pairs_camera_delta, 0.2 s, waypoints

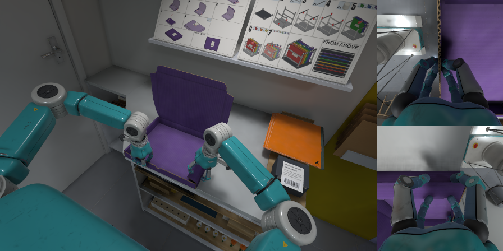R 44 175 743, -22 67 71, -93 8 -37, 53, tips 0 -34 123, 34 0 123, 0 32 122, -32 0 122. L -190 154 793, -6 74 67, -33 -65 68, 0, tips 0 7 122, 6 0 123, 0 -7 122, -8 0 123. Base. Camera 678, 6 -74 -67

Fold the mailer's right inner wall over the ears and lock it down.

R: position x=+3 y=+9 z=+5 rotation rx=-1.0 ry=+1.2 rz=-1.4 grip=+6 thumb thumb_x=+0 thumb_y=+0 thumb_z=+0 index index_x=+0 index_y=+0 index_z=+0 middle middle_x=+0 middle_y=+5 middle_z=+2 ring ring_x=-7 ring_y=+0 ring_z=+2 | L: position x=+0 y=+3 z=+1 rotation rx=-0.3 ry=+0.0 rz=+0.3 grip=-1 thumb thumb_x=+0 thumb_y=-29 thumb_z=-26 index index_x=-41 index_y=+0 index_z=-45 middle middle_x=+0 middle_y=+38 middle_z=-40 ring ring_x=+40 ring_y=+0 ring_z=-44 | base forward=+0 left=+0 turn_left=+0.0
